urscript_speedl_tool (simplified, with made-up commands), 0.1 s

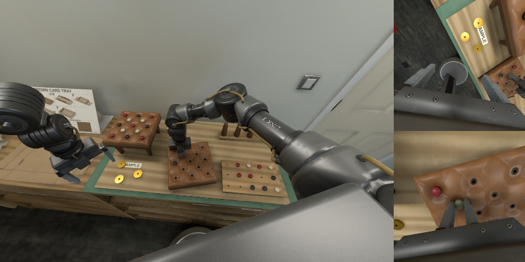R -86 666 412, 0 100 0, 99 0 13, 22. L -367 461 223, 0 100 0, 71 0 70, 110. Base. Head -16 49. Camera 745, 0 75 66, 100 0 0

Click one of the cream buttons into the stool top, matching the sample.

right: speedl(in_tool([0.000, -0.001, 0.019, 0.00, 0.00, 0.00]), a=5)
right: rq_move(255)
left: speedl(in_tool([0.000, 0.000, 0.000, 0.00, 0.00, 0.00]), a=5)
left: rq_move(0)
set_base([0.000, 0.000, 0.00])
set_head([0.00, 0.00])
